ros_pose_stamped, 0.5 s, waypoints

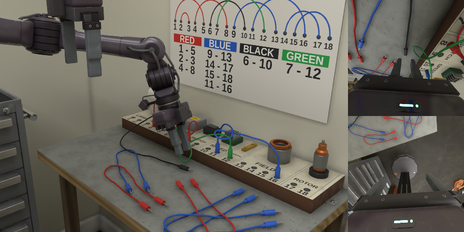R 304 -53 379, 0 0 -100, 0 -100 0, 110. L 632 137 65, 14 -33 -93, 94 35 2, 25. Base. Camera 106 -675 512, 49 80 -34, 85 -52 0
right_pose: {position: {x: 0.3038, y: -0.0527, z: 0.3788}, orientation: {x: 1.000, y: 0.000, z: -0.001, w: 0.000}}
right_gripper: {position: 0.1100}
left_pose: {position: {x: 0.6320, y: 0.1374, z: 0.0655}, orientation: {x: 0.560, y: 0.808, z: -0.096, w: 0.155}}
left_gripper: {position: 0.0245}
base: {forward: 0.0000, left: 0.0000, turn_left: 0.000}

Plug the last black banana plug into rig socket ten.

right_pose: {position: {x: 0.3034, y: -0.0525, z: 0.3790}, orientation: {x: 1.000, y: 0.000, z: -0.001, w: 0.000}}
left_pose: {position: {x: 0.6318, y: 0.1378, z: 0.0142}, orientation: {x: 0.547, y: 0.816, z: -0.102, w: 0.153}}
